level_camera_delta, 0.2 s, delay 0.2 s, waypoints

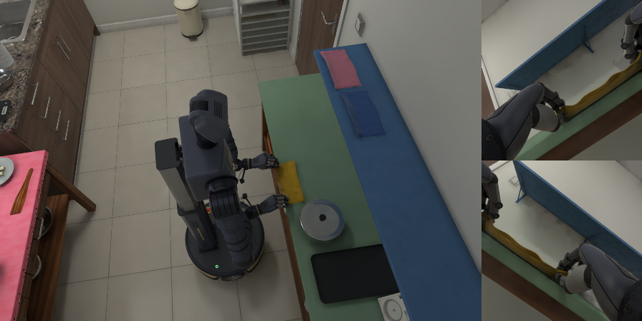R 135 1578 677, 85 47 25, 44 -88 17, 1, tips 15 41 122, 20 56 124, 4 59 125, -12 54 122, -28 56 109. L 104 1578 877, 88 47 1, -47 88 3, 0, tips 16 -45 122, 21 -58 125, 4 -56 124, -12 -53 122, -28 -55 109. Base. Camera 2378, -5 86 50, 100 6 0

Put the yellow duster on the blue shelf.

R500496500500500499499t500502500i501500500m500500500r500501500l500501500 L500497500501500500500t501492497i499509497m500502499r500500500l500500500 B500500501
